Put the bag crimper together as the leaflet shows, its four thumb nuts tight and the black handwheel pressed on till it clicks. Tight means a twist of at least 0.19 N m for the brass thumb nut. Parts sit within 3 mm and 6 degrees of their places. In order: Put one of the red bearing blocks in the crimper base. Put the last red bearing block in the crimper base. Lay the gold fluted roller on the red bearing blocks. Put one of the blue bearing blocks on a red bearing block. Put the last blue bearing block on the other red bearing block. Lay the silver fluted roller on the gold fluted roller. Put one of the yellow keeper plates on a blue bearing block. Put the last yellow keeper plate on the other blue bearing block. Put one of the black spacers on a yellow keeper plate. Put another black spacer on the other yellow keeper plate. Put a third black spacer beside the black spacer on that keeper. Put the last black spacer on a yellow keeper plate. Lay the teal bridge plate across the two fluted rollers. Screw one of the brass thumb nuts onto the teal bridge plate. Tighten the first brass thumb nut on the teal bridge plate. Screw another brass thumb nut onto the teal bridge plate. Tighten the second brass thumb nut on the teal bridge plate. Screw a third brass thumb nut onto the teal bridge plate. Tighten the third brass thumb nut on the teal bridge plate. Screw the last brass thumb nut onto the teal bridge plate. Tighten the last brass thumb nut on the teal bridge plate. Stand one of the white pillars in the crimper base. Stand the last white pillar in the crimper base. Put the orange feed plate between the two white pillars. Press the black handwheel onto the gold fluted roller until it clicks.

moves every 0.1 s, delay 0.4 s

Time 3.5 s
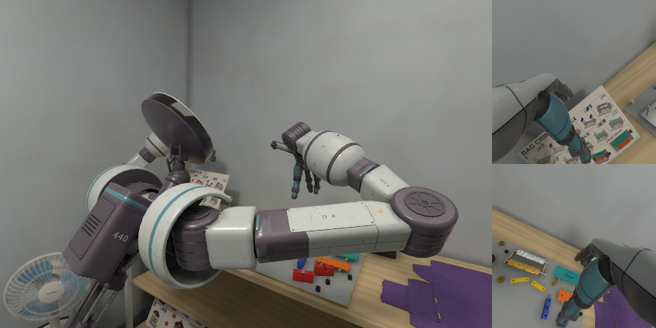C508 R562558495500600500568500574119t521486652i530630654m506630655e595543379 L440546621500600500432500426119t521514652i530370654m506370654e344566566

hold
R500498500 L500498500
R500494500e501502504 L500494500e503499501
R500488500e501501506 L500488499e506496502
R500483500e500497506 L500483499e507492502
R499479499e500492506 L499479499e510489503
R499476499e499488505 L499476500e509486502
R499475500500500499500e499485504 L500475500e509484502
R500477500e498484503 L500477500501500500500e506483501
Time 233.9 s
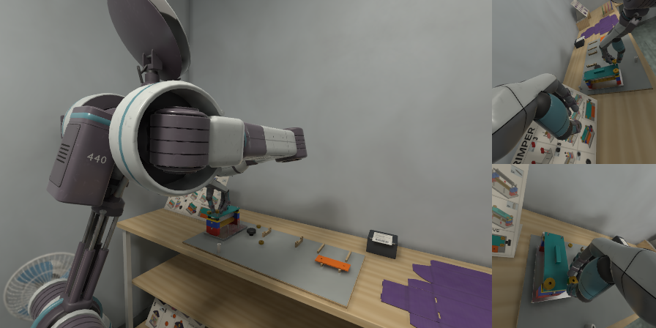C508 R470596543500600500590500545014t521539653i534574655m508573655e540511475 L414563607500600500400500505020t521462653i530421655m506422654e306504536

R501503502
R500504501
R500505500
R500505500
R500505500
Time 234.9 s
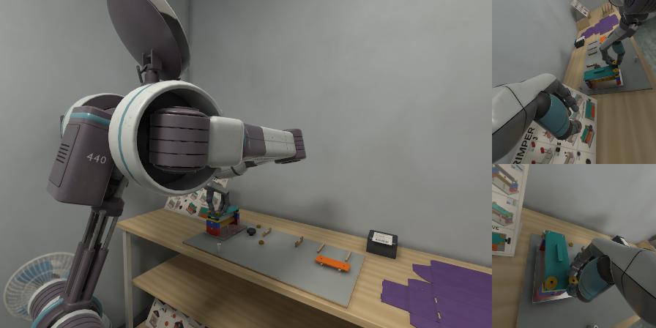C508 R470599544500600500590499545014t521539653i534574655m508573655e540512475 L414563607500600500400500505020t521462653i530421655m506422654e306504536

R500500500
hold
hold
R500500500500501500500
R500500500501513500500
R500500500501528500500
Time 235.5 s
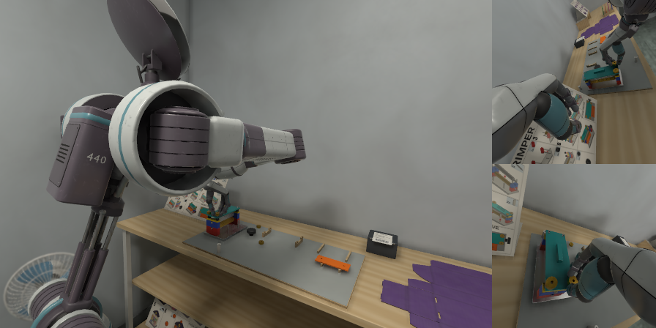C508 R470599544500600500590499544014t521539653i534574655m509573654e540512475 L414564607500600500400500505020t521462653i530421655m506422654e306504536

R499501501500535499500
R499501501499524499500
R500501500499510499500
R500500500500502500500t504512497
hold
Rt503510498i499494499m500495498
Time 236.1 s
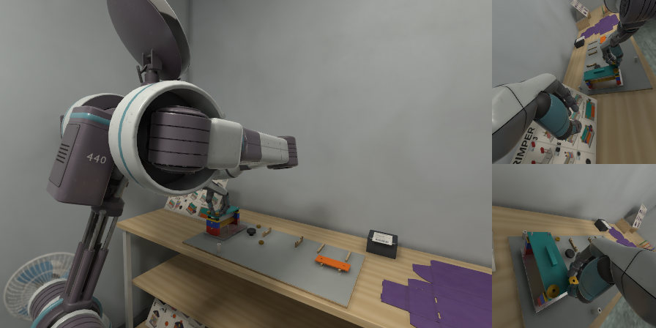C508 R470599544501600501600499506014t519539653i534573654m509573654e533520479 L414564607500600500400500505020t521462653i530421655m506422654e306504536

Rt500504499i500498499m500498499
Rt499500500i500500499m500501500
R500501500t499500500i500501500
Rt499499500m500501500
Ri500501500m500501500
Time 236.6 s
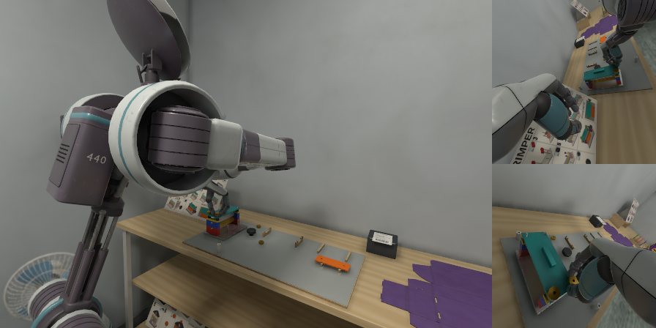C508 R470599544501600501600499505015t520538653i534574655m509574654e532520479 L414563607500600500400500505020t521462653i530421655m506422654e306504536

Rt500497500i499503500m500503500
Rt501493500i500508500m500509500
Ri499509500m500509500
Rt502497500i500505500m500506500
Rt501501500m500501500
Rt501502500
hold
R504500500500500501500e504505496
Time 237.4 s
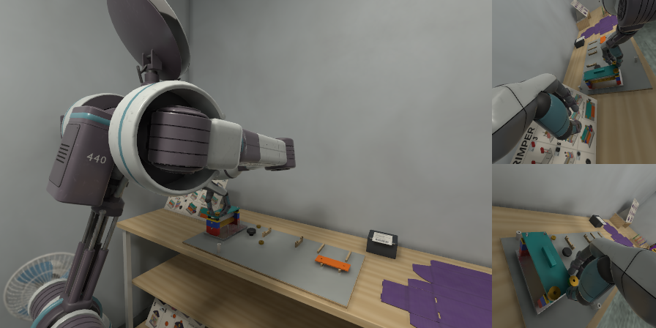C508 R470599544501600501600499505032t520531653i534583655m509583654e532520479 L414564607500600500400500505020t521462653i530421655m506422654e306504536

R509500501e509511492
R510501506500500501500e507515493
R509502511e502511497
R512500512e502503498
R516500509t502506499
R520501501t501509499
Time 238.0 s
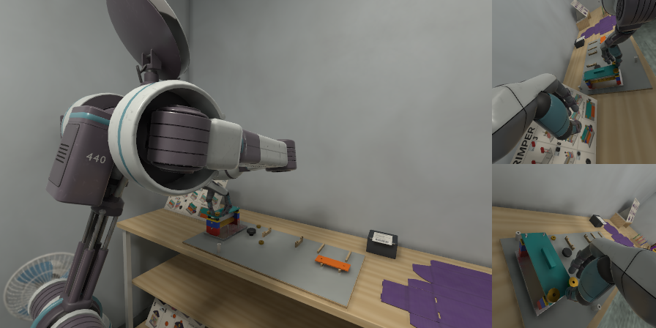C508 R472599544500600501600500505032t521531654i534583655m509583654e535524477 L414564607500600500400500505020t521462653i530421655m506422654e306504536

R520501493t500510498e514488492
R514500484t497510498e514480493
R506500479t494507498e510476496
R495500480t493502499e504484499
R487500485t495498500e498496502
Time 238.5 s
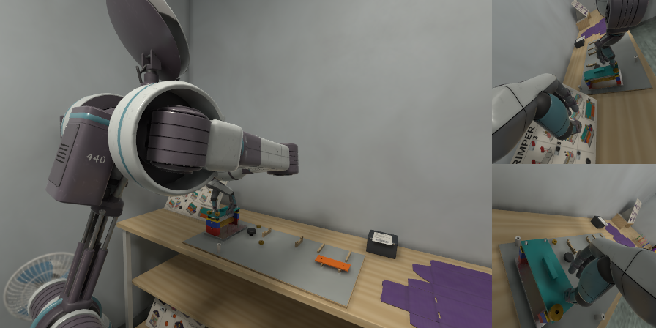C508 R478599548499600501600501505033t525530654i534583655m509583654e538523475 L414564607500600500400500505020t521462653i530421655m506422654e306504536

R482500494t499496501e493511504
R482500502t501494502e490523504
R486501509t502495502e488526504
R490500514t503494502e488517506
R497500518t506496501
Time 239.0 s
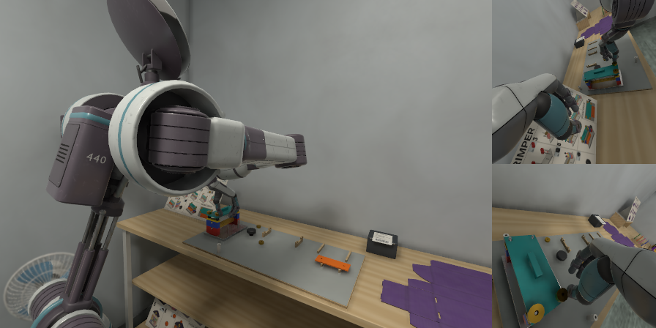C508 R478599539500600501600500505024t519538652i534583655m509583654e539518474 L414563607500600500400500505020t521462653i530421655m506422654e306504536

R503500519t507499500
R511500515t507503500
R517501509t505506499
R520501501t502506499
R519500493t499507499e514489492
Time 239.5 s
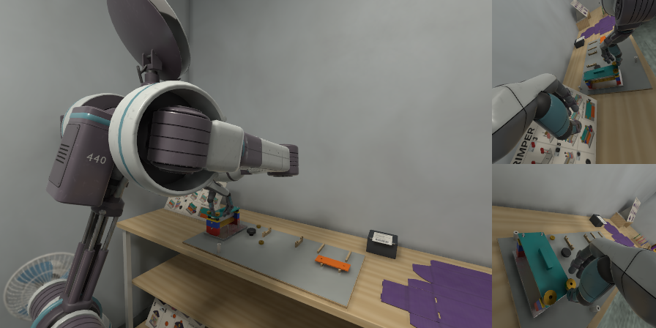C508 R473599546500600500600500505036t520527654i534583655m509583654e534525477 L414563607500600500400500505020t521462653i530421655m506422654e306504536

R513499485t497507499e513480493
R506499480t494505499e510476496
R495500481t492501499e504484499
R487501484t492497500e498498502
R482500493t494494501e493511504
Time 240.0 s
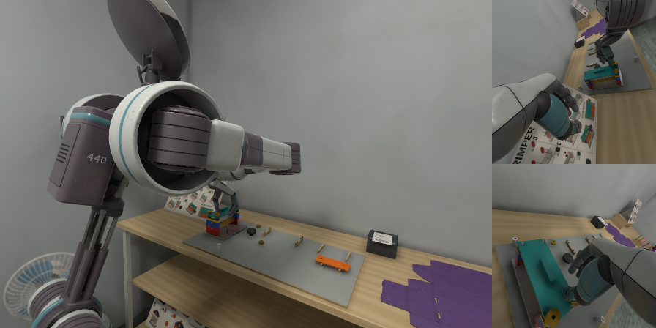C508 R481599547500600501600500505030t529533653i534583655m509583654e539520474 L414564607500600500400500505020t521462653i530421655m506422654e306504536

R481501501t496492502e490522505
R485501510t499494501e488526504
R490500515t501495501e488517505
R497499517t504496501
R503500517t506499501
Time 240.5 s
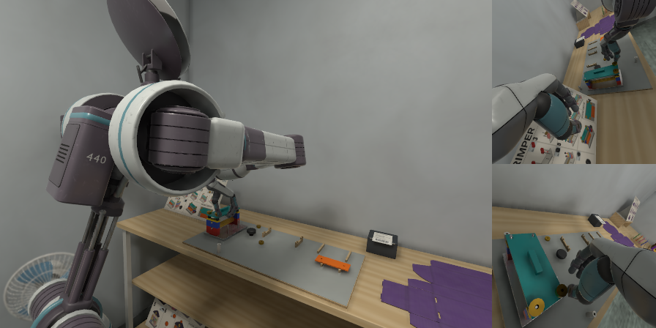C508 R476599539500600501600500505026t519536652i534583655m509583654e538521475 L414563607500600500400500505020t521462653i530421655m506422654e306504536

R511500515t507502500
R517501509t506505500
R520501501t504507499e512489494
R520500493t501509499e514479494
R515499485t498510498e513473495
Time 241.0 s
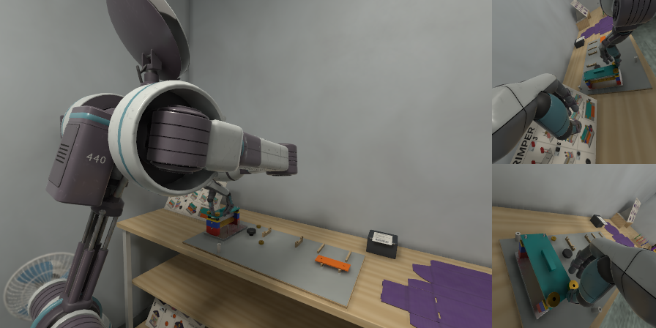C508 R473599547500600500600500505036t518526654i534583655m509583654e534524477 L414563607500600500400500505020t521462653i530421655m506422654e306504536

R507499480t494508498e509474496
R495500480t492504499e503485499
R487500484t492499500e499504500
R482501493t495496501e495521501
R482501502t497494501e491528503
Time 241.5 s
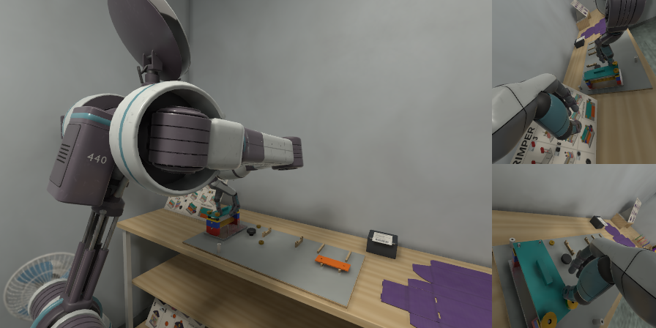C508 R481599545500600501600500505027t528536653i534583655m509583654e540515475 L414564607500600500400500505020t521462653i530421655m506422654e306504536

R486500509t499494501e489527504
R490501514t502493501e488518505
R497500518t505494501
R503500518t507498501
R511501514t507502501
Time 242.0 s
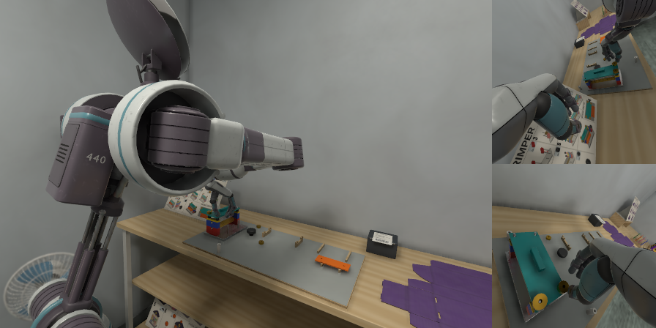C508 R474599541499600500600500505026t515536652i534583655m509583654e537523475 L414564607500600500400500505020t521462653i530421655m506422654e306504536

R517500509t506505500e507505495
R521500501t504507499e513506490
R520501493t502510499e515495490
R514499485t498510499e514481493
R506500480t494508499e511476496
